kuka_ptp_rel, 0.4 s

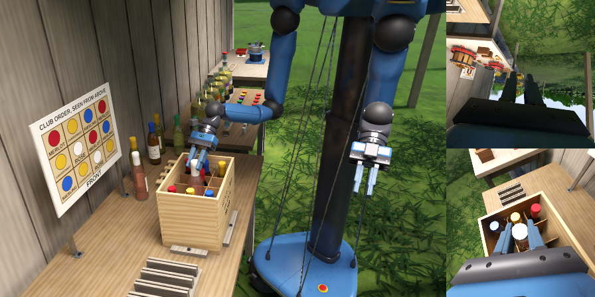R joints 1 1 108 19 -66 155, 586 -157 313, 67 29 -68, 40 -92 0, 29. L joints 26 -11 142 0 -79 0, 444 391 433, 71 34 -62, -43 90 0, 20. Torso joints 812. Base. Camera 1138 699 922, -55 -69 -47, -77 63 -2

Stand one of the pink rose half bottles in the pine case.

R: PTP_REL {A1 -0.01, A2 -1.26, A3 -9.38, A4 2.01, A5 10.00, A6 -4.18}
R: GRIP(16.8)
L: PTP_REL {A1 0.01, A2 -0.05, A3 0.05, A4 0.01, A5 0.01, A6 -0.01}
